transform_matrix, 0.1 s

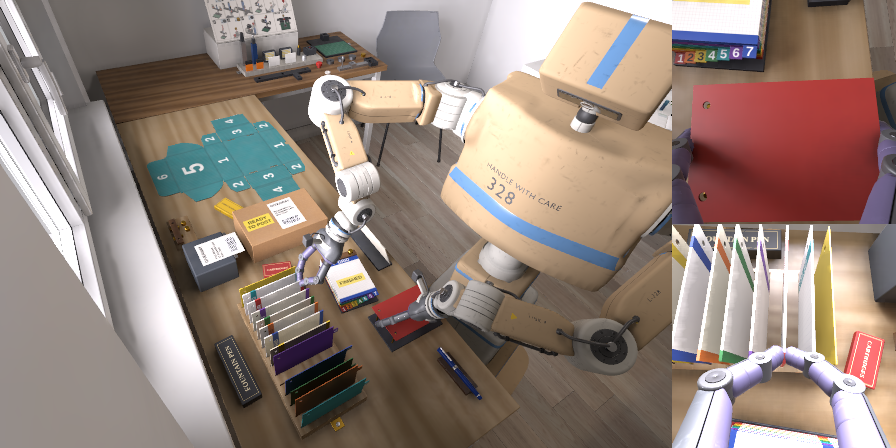R 476 -311 112, 56 -15 -82, -26 -97 0, 0, tips 0 -7 145, 0 6 146. L 316 -100 42, -12 -48 -87, -97 26 -1, 126, tips 0 80 142, 0 -80 142. Base. Camera 861 111 914, -52 -45 -72, -70 71 7
right matrix: 0.789 -0.257 0.559 0.476 -0.211 -0.966 -0.147 -0.311 0.578 -0.002 -0.816 0.112; gripper: 0.000; thumb: 0.000 -0.007 0.145; index: 0.000 0.006 0.146
left matrix: -0.229 -0.966 -0.116 0.316 -0.839 0.257 -0.479 -0.100 0.493 -0.012 -0.870 0.042; gripper: 0.126; thumb: 0.000 0.080 0.142; index: 0.000 -0.080 0.142
base: 0.000 0.000 0.000

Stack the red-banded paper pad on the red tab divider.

right matrix: 0.789 -0.255 0.559 0.476 -0.212 -0.967 -0.142 -0.311 0.576 -0.006 -0.817 0.110; thumb: 0.000 0.019 0.128; index: 0.000 -0.031 0.118
left matrix: -0.229 -0.967 -0.116 0.315 -0.839 0.256 -0.480 -0.100 0.494 -0.013 -0.870 0.036; thumb: 0.000 0.051 0.150; index: 0.000 -0.032 0.150
